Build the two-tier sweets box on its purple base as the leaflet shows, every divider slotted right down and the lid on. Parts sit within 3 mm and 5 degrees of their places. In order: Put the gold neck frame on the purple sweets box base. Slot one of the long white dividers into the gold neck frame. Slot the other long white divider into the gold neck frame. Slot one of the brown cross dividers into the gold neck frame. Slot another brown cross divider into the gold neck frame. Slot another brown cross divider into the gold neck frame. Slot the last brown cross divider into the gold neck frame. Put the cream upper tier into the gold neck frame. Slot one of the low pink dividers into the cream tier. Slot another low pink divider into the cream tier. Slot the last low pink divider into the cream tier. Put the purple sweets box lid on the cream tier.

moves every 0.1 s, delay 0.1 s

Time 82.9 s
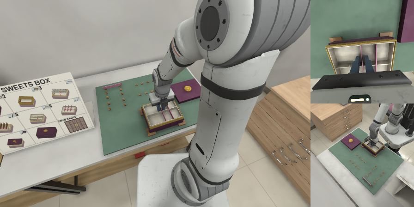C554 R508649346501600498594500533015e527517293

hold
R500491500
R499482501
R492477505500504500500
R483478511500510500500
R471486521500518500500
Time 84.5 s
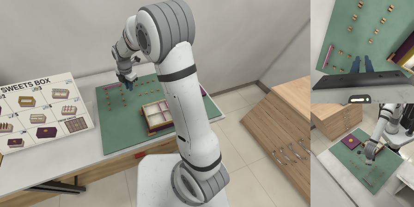C554 R461644381500600499578499437015e504533315

R456510533501527500500
R456510532501527501500
R460508530501525501500
R470505523500519501500
R481503514500512501500
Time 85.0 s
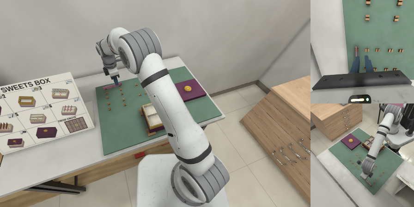C554 R437650399500600499538499408015e488554330

R491500507501506501500
hold
hold
hold
R500505500
R500510500
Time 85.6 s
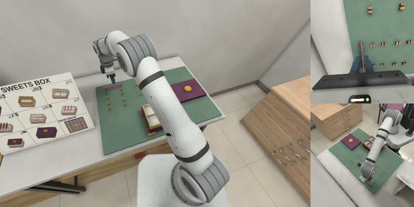C554 R435650401500600500533500406015e487556332

R500515500499500499500
R500516500
R500515500500500500500
R501512499
R501507500
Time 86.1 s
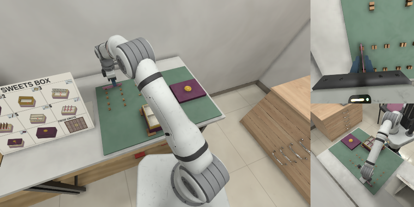C554 R435658401500600500533500406015e485560333

R500503500
R500501500
R500500499500500500485
hold
hold
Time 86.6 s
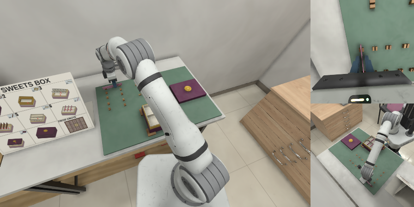C554 R435659401500600500533500406013e485560334

hold
hold
hold
R500493500
R502485499500499500500
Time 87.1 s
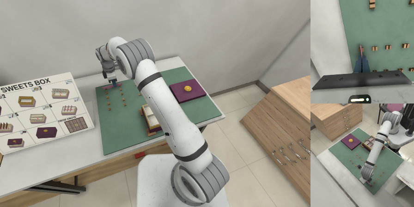C554 R435659401500600500533500406001e485560333

R508474493500494500500
R517467485500488500500
R528464474500480500500
R538467465500473500500
R543477460500470500500
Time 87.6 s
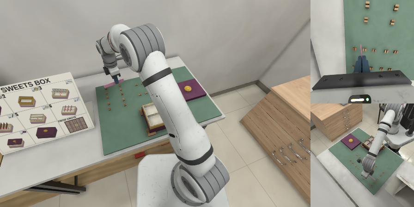C554 R446642391500600500558500419001e495542323

R545489459500468499500
R545497459500468499500
R545499459500468499500
R545500458500468499500
R545501459500468499500
